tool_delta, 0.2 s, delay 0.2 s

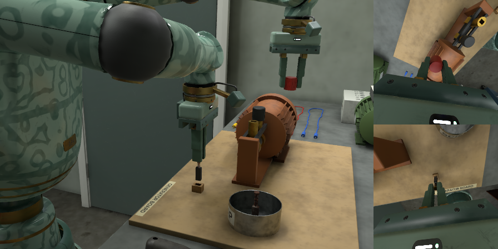R 29 285 713, 1 100 1, -38 1 -93, 9. L 260 160 887, -1 100 0, -100 -1 7, 29. Base. Camera 383, 0 29 96, 100 -1 0

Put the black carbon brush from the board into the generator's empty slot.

R524469424500500500491 L500500500500500500471 B500500500
